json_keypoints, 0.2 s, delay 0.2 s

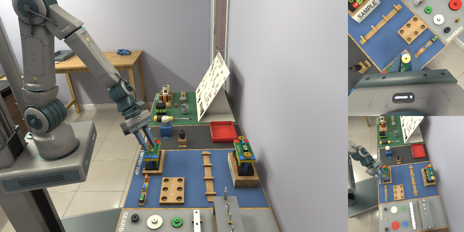R 428 -138 124, 34 -40 -85, -77 -64 -1, 24. Base. Camera 439 -854 623, 11 87 -48, 99 -16 -6
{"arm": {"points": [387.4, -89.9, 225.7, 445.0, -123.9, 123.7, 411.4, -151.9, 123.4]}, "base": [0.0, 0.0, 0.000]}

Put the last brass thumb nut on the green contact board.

{"arm": {"points": [387.3, -90.1, 221.1, 442.2, -126.0, 118.9, 413.4, -150.0, 118.8]}}
